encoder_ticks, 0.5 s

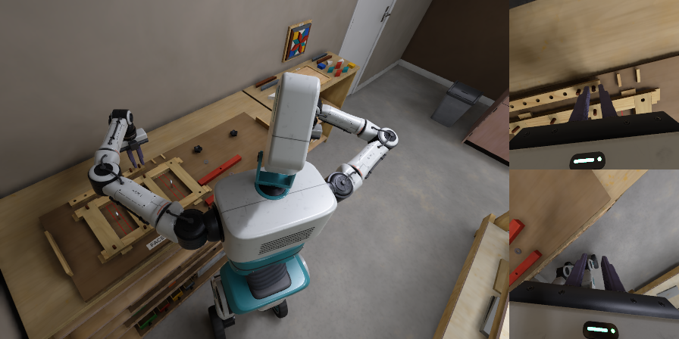R joints 107 70 -90 122 -76 101 -101, 359 -300 156, 0 0 -100, -43 -90 0, 35. L joints 94 44 -97 59 95 -89 33, 579 384 63, -1 0 -100, 30 -95 0, 22. Torso joints 371. Base. Camera -300 267 984, 57 -31 -76, -36 -93 11
3271,2844,1029,3441,1185,3195,899,35,3120,2551,945,2724,3128,1041,2420,22,371,0,0,2048

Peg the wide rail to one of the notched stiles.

3270,2845,1029,3441,1185,3195,899,35,3112,2552,938,2731,3126,1058,2425,0,371,0,0,2048
